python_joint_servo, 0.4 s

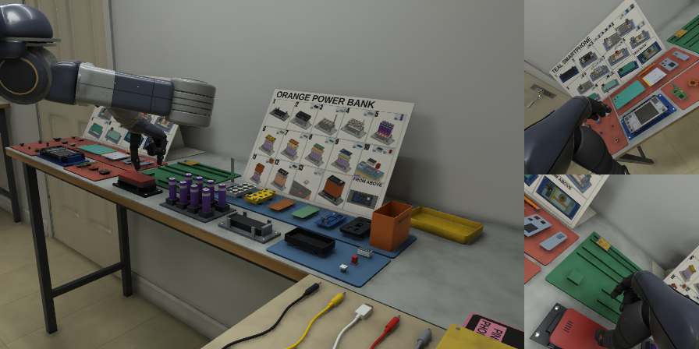R joints 39 80 -98 124 40 -87 87, 414 -94 68, 0 0 -100, 100 0 0, 35, tips 16 13 125, 15 82 125, 6 43 74, -10 40 66, -21 39 60. L joints -76 -67 146 125 93 -112 8, 268 393 236, 0 0 -100, -100 0 0, 96, tips 15 12 123, 21 -106 124, 4 -106 125, -13 -107 122, -28 -104 102. Torso joints 525. Base. Camera -256 -1059 385, 74 61 -29, 64 -76 3
right.servo_j([0.678, 1.390, -1.705, 2.164, 0.704, -1.520, 1.523])
right.gripper.move(0.035)
right.move_thumb(0.016, 0.013, 0.125)
right.move_index(0.015, 0.082, 0.125)
right.move_middle(0.006, 0.043, 0.074)
right.move_ring(-0.010, 0.040, 0.066)
right.move_little(-0.021, 0.039, 0.060)
left.servo_j([-1.319, -1.161, 2.549, 2.182, 1.618, -1.956, 0.146])
left.gripper.move(0.096)
left.move_thumb(0.015, 0.012, 0.123)
left.move_index(0.021, -0.106, 0.124)
left.move_middle(0.004, -0.106, 0.125)
left.move_ring(-0.013, -0.107, 0.122)
left.move_little(-0.028, -0.104, 0.102)
torso.move(0.525)
base.move(0.000, 0.000, 0.000)

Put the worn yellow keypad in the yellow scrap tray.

right.servo_j([0.676, 1.391, -1.703, 2.167, 0.702, -1.525, 1.524])
right.gripper.move(0.036)
right.move_thumb(0.015, 0.012, 0.124)
right.move_index(0.015, 0.083, 0.125)
right.move_ring(-0.010, 0.041, 0.066)
left.servo_j([-1.318, -1.159, 2.548, 2.183, 1.616, -1.956, 0.145])
